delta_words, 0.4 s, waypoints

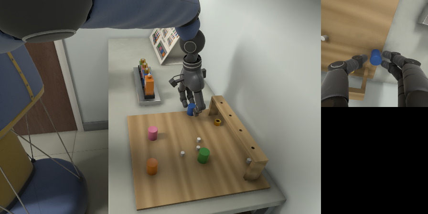R 149 486 625, 16 99 6, -35 0 94, 38, tips 0 -30 177, 15 31 178, -15 29 178. Base. Camera 531, 3 62 78, 100 -5 0

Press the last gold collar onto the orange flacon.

R left 1 up 3 ccw 1 open 4t500498500i500501500m500502500 B500500500
